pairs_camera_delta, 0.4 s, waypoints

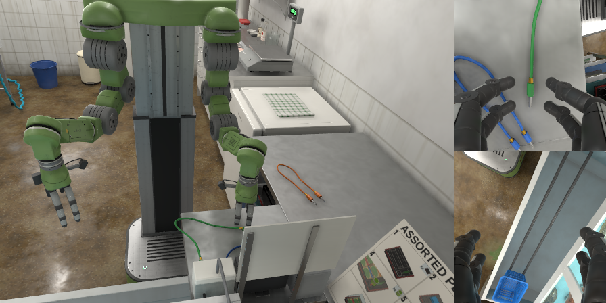R -491 160 977, -8 83 56, 62 48 -62, 126, tips 18 -74 147, 18 74 147, -18 74 147, -18 -74 147. L 52 214 1090, -8 83 55, 7 -55 83, 39, tips 19 28 146, 18 -28 146, -18 -28 146, -18 28 147. Base. Camera 1694, 8 -83 -55

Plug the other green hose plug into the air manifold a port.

R: position x=+0 y=+0 z=+0 index index_x=+0 index_y=+0 index_z=+0 middle middle_x=+0 middle_y=+0 middle_z=+0 ring ring_x=+0 ring_y=+0 ring_z=+0 | L: position x=-6 y=+35 z=+24 rotation rx=+0.3 ry=+0.2 rz=+0.7 grip=-11 thumb thumb_x=+0 thumb_y=-6 thumb_z=+0 index index_x=+0 index_y=+6 index_z=+0 middle middle_x=+0 middle_y=+6 middle_z=+0 ring ring_x=+0 ring_y=-7 ring_z=+0 | base forward=+0 left=+0 turn_left=+0.0
